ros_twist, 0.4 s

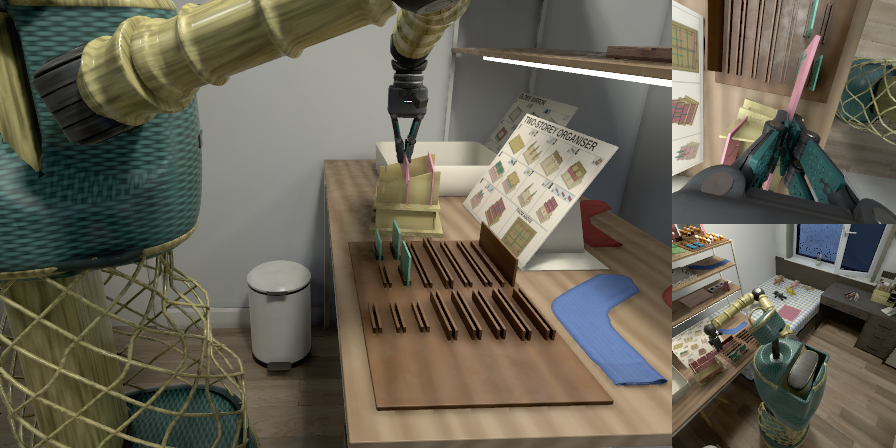R 639 -12 213, 0 -1 -100, -97 23 0, 3. Base. Camera 299 -1027 460, 17 91 -37, 98 -18 1

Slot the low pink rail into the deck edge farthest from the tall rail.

twist: {linear: {x: 0.008, y: 0.246, z: -0.007}, angular: {x: -0.01, y: -0.01, z: -0.10}}
gripper: {position: 0.000}
cmd_vel: {linear: {x: 0.000, y: 0.000}, angular: {z: 0.000}}
